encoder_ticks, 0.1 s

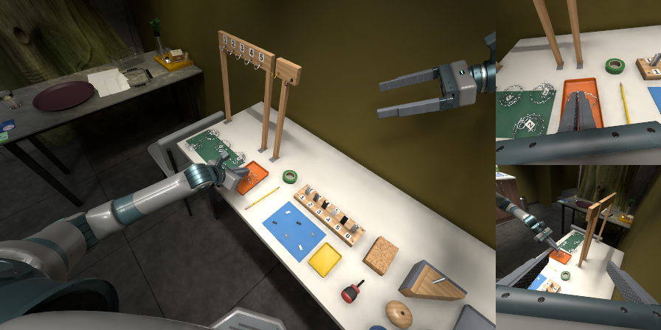R joints 59 36 -24 78 -79 90 -50, 722 -213 407, 15 85 -50, 99 -16 1, 128. L joints 23 39 -46 110 21 -47 -152, 652 162 65, 70 -37 -62, -47 -89 0, 5. Torso joints 813. Camera 131 19 735, 63 16 -76, 24 -97 0
2718,2453,1779,2933,1145,3068,1474,128,2307,2494,1523,3297,2289,1508,317,5,813

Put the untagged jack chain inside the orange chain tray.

2718,2452,1779,2933,1145,3069,1474,128,2278,2489,1523,3270,2268,1549,313,0,813
